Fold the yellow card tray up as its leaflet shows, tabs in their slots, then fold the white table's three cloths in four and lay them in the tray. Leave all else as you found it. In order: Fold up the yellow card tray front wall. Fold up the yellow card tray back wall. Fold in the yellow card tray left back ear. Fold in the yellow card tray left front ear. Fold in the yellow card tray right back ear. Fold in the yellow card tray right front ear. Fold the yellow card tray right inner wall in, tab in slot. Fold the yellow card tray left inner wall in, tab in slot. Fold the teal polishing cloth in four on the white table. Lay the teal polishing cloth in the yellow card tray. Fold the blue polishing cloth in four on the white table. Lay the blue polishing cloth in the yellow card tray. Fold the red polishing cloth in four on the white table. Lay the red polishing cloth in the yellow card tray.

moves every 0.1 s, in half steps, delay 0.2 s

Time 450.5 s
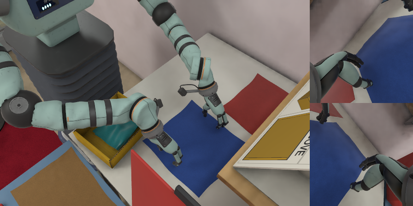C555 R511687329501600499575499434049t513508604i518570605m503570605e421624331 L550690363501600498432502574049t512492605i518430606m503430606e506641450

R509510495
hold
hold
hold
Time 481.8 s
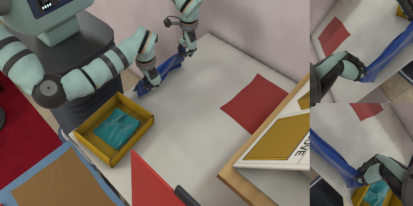C555 R493673391462586533564550442000t513528604i519539605m503538605e432625345 L524669428462586533436449558000t513465603i518452604m503451604e510638497

R512514487 L512514484
R512504487 L512506484
R511500485 L514502482e499510474
R511502485 L514500482
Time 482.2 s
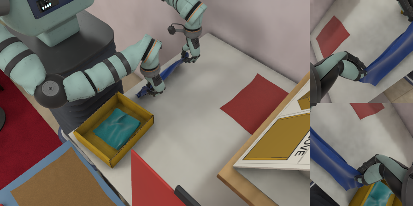C555 R496678388462586533564551442000t513528604i519539605m503538605e432627347 L528673424462586533436449558000t513465603i518452604m503451604e508641493

R511502485 L514500482
R509500486 L512502484
R503498492 L506500492
R500498497
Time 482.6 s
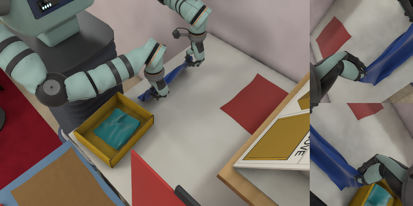C555 R499678385462586533564550442000t513528604i519539605m503538605e433627347 L531674420462586533436449558000t513465603i518452604m503451604e509642488

hold
R496496501 L497496500
hold
hold
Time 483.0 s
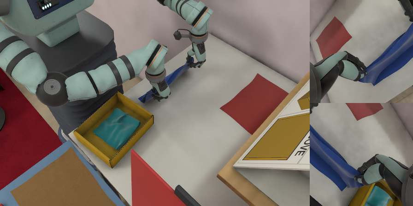C555 R500679384462586533564550442000t513528604i519539605m503538605e434626348 L532675420462586533436450558000t513465603i518452604m503451604e509642487

hold
R497504500 L500506497
R499510498 L503518495
R499512498 L505522493
R499512498 L505520493
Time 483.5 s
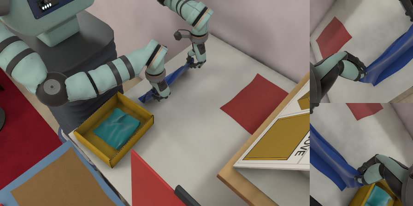C555 R500679384462586533564550442000t513528604i519539605m503538605e433627348 L533676419462586533436450558000t513465603i518452604m503451604e509643486

R499514496 L505520490502500499500
R502514493503500503500 L508520488503500500500
R503514492 L509518486503500503500
R505514493504500502500 L508518488503500503500
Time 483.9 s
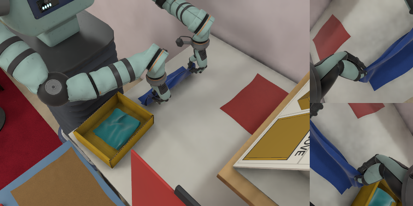C555 R500683384462586533564550442000t513528604i519539605m503538605e433628349 L534681418462586534436449558000t513465603i518452604m503451604e507645484

R503512495504500502500 L506516492503500503500
R502510496503500503500 L503512495503500503500
R500508494503500503500 L503512495
R500508494 L503510495501500502500
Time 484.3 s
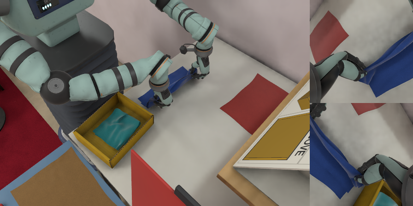C555 R502687382460584536563554444000t513528604i519539605m503538605e434628351 L537686415459584536438446556000t513465603i518452604m503451604e508645479

R500504497501500502500 L500504497
hold
hold
hold
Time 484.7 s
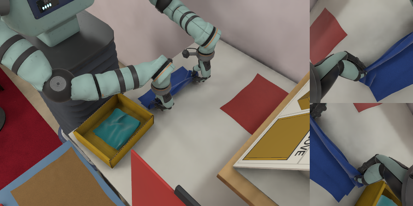C555 R503689381458583537562556445000t513528604i519539605m503538605e435628353 L538689414458583537439444556000t513464603i518452604m503451604e508645477

hold
hold
R496496498
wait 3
L499496498t501489496i499507497m501503499
R497494497499500498500t501512497i498495498m501499499 Lt502486494i499509496m501504498
Rt500505499i499504500m500507500 L499494498500500497500t501491497i499506498m500503499
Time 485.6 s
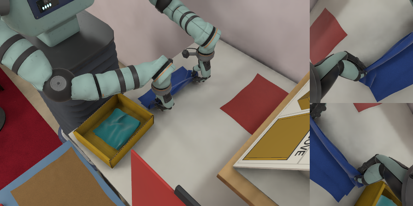C555 R503689381458583537562556445000t513528604i519539605m503538605e435628353 L538689414458583537438444556000t513464603i518452604m503451604e508645477

R499494498499500498500t500503500i499506501m500509500 L500494497t500502500i499500500m500499500
R499494498497500497500t500496500i500514501m500514500 L500494497499500498500t500510502i500496501m500496501
R499496498t500499500i500507500m501507500 Lm500497501
R497496497t500495500i500508499m501507500 L499494498497500497500t500511502i501493501m500494501
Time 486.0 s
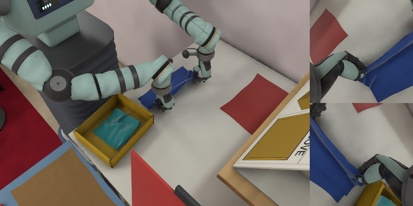C555 R503688381459583537562555444000t513530604i518544605m503543605e435628353 L538688414459583537438445556001t513464603i517452604m503451604e508645477

R499494498499500498500t500498500i500501500m500501500 L500494497t500504500i500497500m500498500
R500494497t500493500i500506500m500506500 L500494497499500498500t500506500i500494500m500495500
R500496497500500497500t500497500i500502500m500502500 L497496497499500498500t500501500i500499500m500499500
R497496497t500493500i500507500m500507500 L499496498t500506500i500494500m500494500
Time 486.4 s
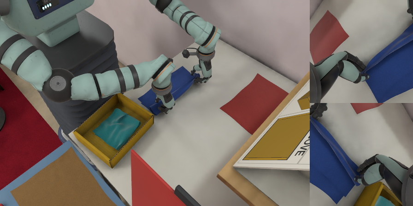C555 R504688380460584535563554444013t513527605i518553605m504552605e435628352 L539688413460585536437447557017t513475605i518446605m503446605e508645477

R497494497499500498500t500498500i500502500m500502500 L499494498499500498500t500502500i500498500m500498500e496504493
R499494498497500497500t500493500i500506500m500507500 L500494497t500507500i500494500m500494500
R499494498t500498500i500501500m500502500 L500494497499500498500t500502500i500499500m500499500
R497496497499500498500t500493500i500506500m500507500 Lt500507500i500494500m500494500
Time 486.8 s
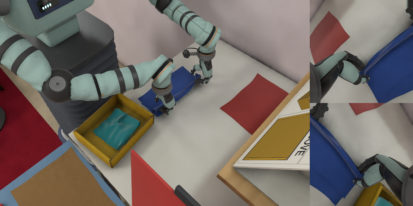C555 R504688379461585535563553443024t513521605i518558605m504558605e435628352 L539688413461585535437448557025t513480605i518441605m503441605e508645476

R497496497t500498500i500502500m500502500 L497494497497500497500t500502500i500499500m500498500
R499494498499500498500t500493500i500507500m500506500 Lt500506500i500494500m500493500
R499492498497500497500t500498500i500502500m500501500 L499494498497500497500t500501500i500499500m500499500
R499480498492494491500t500494500i500505500m500505500 L500484497495504494500t500505500i500495500m500495500
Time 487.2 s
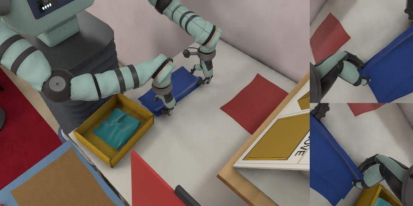C555 R505687379462586534564551443034t512516605i518563605m503563605e435628352 L540687412462586534436449558035t512485605i518437605m503437605e507646476

R499468498488490484500t500498500i500501500m500502500 L500476497491508489500t500502500i500498500m500499500
R497462500486488481500t500496500i500504500m500504500 L499472498488508486500t500504500i500496500m500497500
R497462500486486481500t500498500i500502500m500502500 L499470498487508488500t500502500i500499500
R497464500486486481500t500497500i500503500m500503500 L500470497487508488500t500503500i500498500m500497500
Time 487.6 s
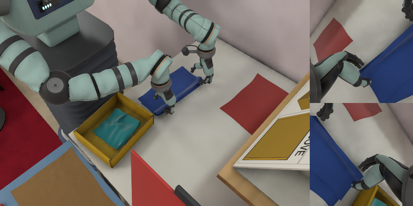C555 R506684378467590528570543443043t512511605i518567605m503567605e434627349 L541685411467589531436455562043t512488605i518433605m503433606e507646478

R497466500487488482500 L500472497487510488500i500498500
R497478500492492488500 L500472497487510488500
R497492500 L500472497489508488500
L499482498493504492500
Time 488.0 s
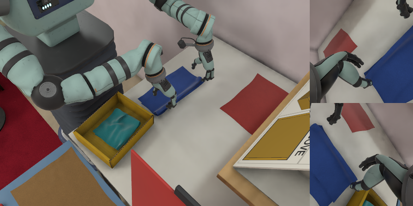C555 R506677378478597515580526447049t512509605i518570605m503570605e431626344 L542679411478595523436468570048t512491605i518431605m503430606e506646483

hold
hold
R495498510499488498500 L492498497497514500500
R493500519499474496500 L488500495494526500500
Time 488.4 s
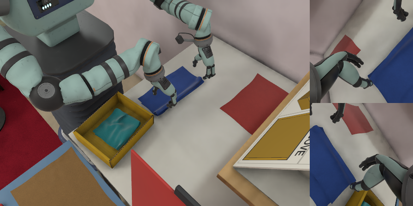C555 R506676378480597513582524448050t512508605i518570605m503571605e431626344 L542676410484597518437476574049t512492605i518430605m503430606e506646485

R492500521500470494500 L489500496494530500500
R492500521502470493500 L489500496494530500500
R493500522499470493500 L488500495494530500500
R491500524499470493500 L489500494493530498500
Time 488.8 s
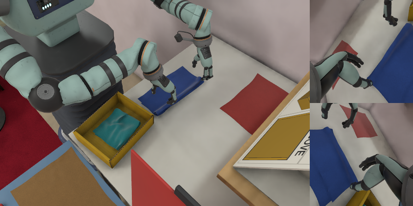C555 R505676381481598510589522461050t512508605i518570605m503571605e430627343 L541677409487598518450478584049t512492605i518430605m503430606e506646486

R493500522500470494500 L490500495493530498500
R493500522500470494500 L488500495494530500500
R493500522502470493500 L488502495494530500500
R492500521502470493500 L488502495494530500500e499504493
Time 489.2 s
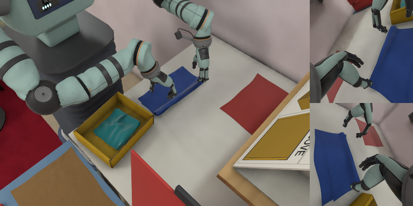C555 R505677386484599505597517482050t512508605i518570605m503571605e429628342 L539678408492598516471483594049t512492605i518430605m503430606e506645488

R492500521500470494500 L489500496494530500500
R493500522500470494500 L489500496494530500500
R493500522499470493500 L490500495494528500500
R493500522499470493500 L489500494494528500500
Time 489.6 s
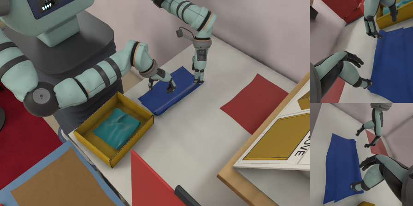C555 R504678390488599502599512505050t512508605i518570605m503571605e427628341 L537679407496599513493487599049t512492605i518430605m503430606e506646487

R493500522502470493500 L488500495494530500500
R490500522502472493500 L489500496494530500500
R492500521500472494500 L489500496493530498500
R494502521500470494500 L489502496493530498500
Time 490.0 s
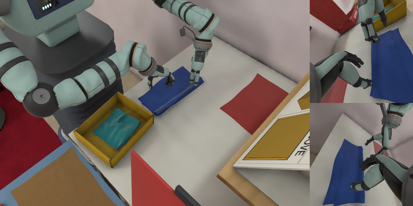C555 R503679395493600499596507528050t512508605i518570605m503571605e427628341 L535679406498600509516491598049t512492605i518430605m503430606e506645487

R503510521500474494500 L488502495496530498500
R513518521502478496500 L488502495496530498500
R516520521503478497500 L485506489496528501500e500502473
R516520521503478497500 L480514483497528503500
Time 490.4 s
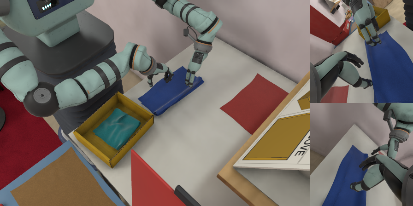C555 R503680400497600498588503548050t512508605i518570605m503571605e428629341 L533680405501600504538495592049t512492605i518430605m503430606e507645485

R516522518503480497500 L476518479498528501500
R516522518503482497500 L477518480498526501500
R510516515500488497500 L477516480498526501500
R508512512 L479516482497524500500
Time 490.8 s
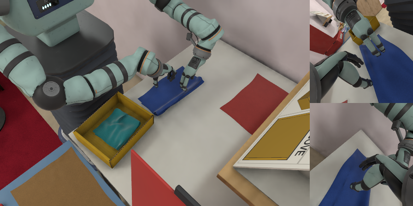C555 R507686405499600500579501562050t512508605i518570605m503571605e431629347 L530684401501600502558498582049t512492605i518430605m503430606e507645479

R506510510 L480514486497516500500
R505508509 L485510489
L488510489
L489510491
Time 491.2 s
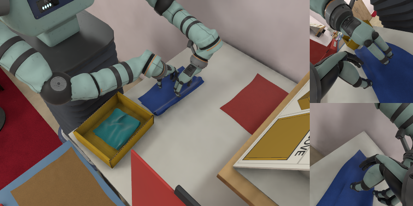C555 R510690408500600500575500566050t512508605i518570605m503571605e434630352 L526688397500600500571500571049t512492605i518430605m503430606e507646474

R496498501
hold
hold
R497496500
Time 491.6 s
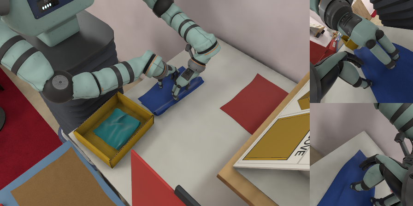C555 R511690408500600500575500566050t512508605i518570605m503571605e434630353 L524691395500600500571500571049t512492605i518430605m503430606e505647472

L496498501
R496500498 L496500501
R496504498 L497504500
R496506501 L497506500
R496506501502500499500 L496506501498500501500
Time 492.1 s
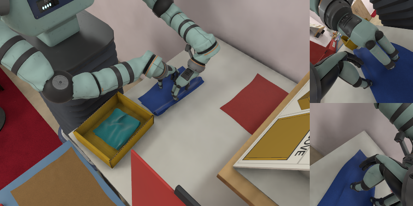C555 R511691408500600500575500566050t512508605i518570605m503571605e434630353 L524691396500600500571500571049t512492605i518430605m503430606e505647472

R497504500 L496504501
R497504500 L496504501
R496504501 L496504501
R497504500 L496504501
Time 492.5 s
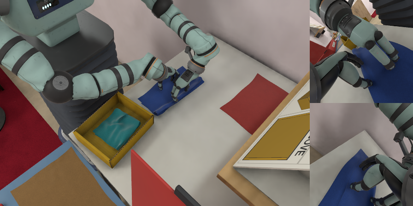C555 R511693408500600501575499566050t512508605i518570605m503571605e434631354 L524693396499600499571501571049t512492605i518430605m503430606e505648472

R496504498 L497504500
R494502500 L497504500
R497500500
hold
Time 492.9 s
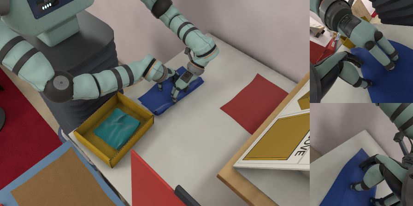C555 R511695408500600501575499566050t512508605i518570605m503571605e433632354 L524695396499600499571501571049t512492605i518430605m503430605e504648472

Rt501500500 Lt501501500
hold
Lm501499500
hold
Ri499500500 Li499499500
hold
R496500501t500504500i500496500m500496500 L498500501t500497500i500504500m500504500
Rt500505500i500495500m500495500 Lt500496500i500505500m500505500
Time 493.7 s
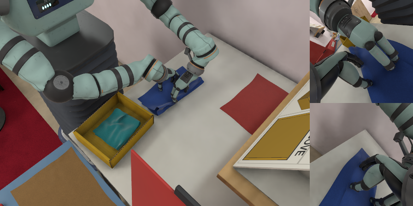C555 R511695408500600501575499566050t513508605i518570605m503571605e433632355 L524695396499600499571501571049t513492605i518430605m504430605e504648472

Rm500495500 Lt500496500i500505500
Rt500505500i500495500m500495500 Lt500496500i500505500m500505500
Ri500495500m500495500 Lt500496500i500505500m500505500
Rt500504500i500495500m500495500 Lt500496500i500505500m500505500
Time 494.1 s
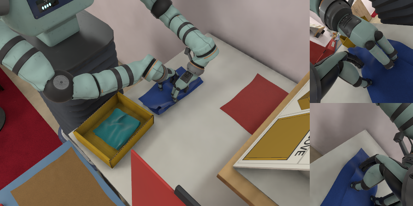C555 R511695408500600501575499566043t512511605i518566605m503566605e433632355 L524695396499600499571501571042t513489605i518434605m504434605e504648472

R496500498t500505500i500494500m500495500 Lt500495500i500505500m500505500
Ri500495500m500495500 Li500505500m500505500
Rt500505500i500494500m500495500 Lt500495500i500505500m500505500
Rt500505500i500494500m500495500 Lt500495500i500506500m500505500
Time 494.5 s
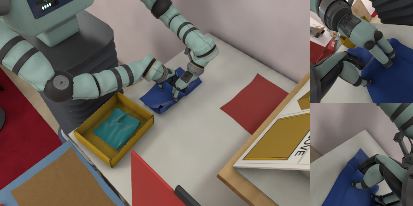C555 R511695408500600501575499566033t512514605i518560606m503560605e433632355 L524695396499600499571501571033t513486605i518440605m504440605e504648472

Rt500505500i500494500m500495500 Lt500495500i500506500m500505500
Rt500506500i500494500m500495500 Lt500494500i500506500m500505500
Rt500506500i500494500m500495500 Lt500494500i500506500m500505500
Rt500506500i500494500m500495500 Lt500494500i500507500m500505500
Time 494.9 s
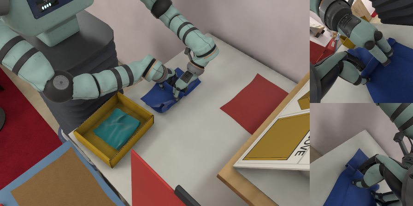C555 R511695408500600501575499566023t512518605i518553606m503555605e433632355 L524695396499600499571501571022t513481605i518446606m504446605e504648472

Rt500506500i500493500m500495500 Lt500493500i500507500m500505500
Rt500506500i500493500m500494500 Lt499492499i500508499m500506499
Rt500507500i500492499m500494500 Li500508498m500506499
Rt501504499i500491497m500494499 Lt499497499i500507498m500506499
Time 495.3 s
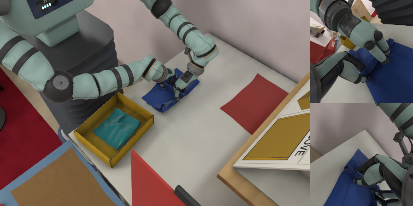C555 R511695408501600501575499566012t512523605i518548607m503549606e433632355 L524695396499600499571501571013t513478606i518453606m504450606e504648472

Rm500493499 Lm500505500
Rt501510498i499494498m500497498 Lm500505500
Rt502513497i499494498m501497498 Li499504499m500506500
Lt499496499i499500500m500501499
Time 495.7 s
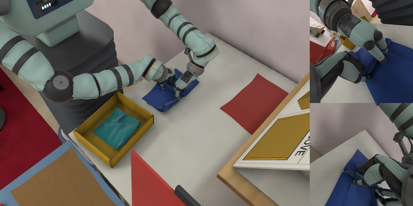C555 R511694408501600501575499566010t511522605i518543606m503545606e433632355 L524695396499600499571501571006t513476605i518459605m504455606e504648472

Lt500490498i499502499m500502498
Lt500489498i500503499
Lm500503499
Li500502499
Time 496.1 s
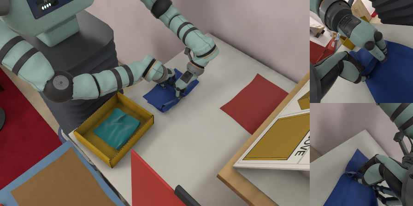C555 R511695408500600501575499566002t511528604i518541605m504544605e433632355 L524695396499600499571501571004t514476605i517460605m503456605e504648472

hold
Lm500504499
Li499504499
hold
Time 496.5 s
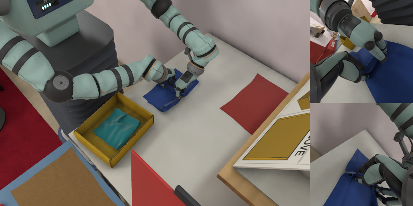C555 R511695408500600501575499566002t511528604i518541605m504544605e433632355 L524695396499600499571501571004t514474605i518459605m503456606e504648472

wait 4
R496496501t502508498i499495498 L497498500t500489497i500505498m501504498
R496492501t502513497i499492497m500497499 L497494500t500485496i499508497m501506498
R497488500t503515495i499491496m500496498 L498490501t501483494i499509496m501506497
R497486500 L498486501m501507497
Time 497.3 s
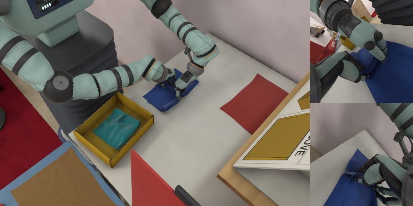C555 R511695408500600501575499566001t511528604i518541605m504544605e433632354 L524694396499600499571501571003t514474605i518460605m503456606e504648472

R496476501t502516495i498490496m500495498 L497476500t501483495i499509496
R496464501 L497466500
R497460500 L497462500
R497460500m500494498 L497460500
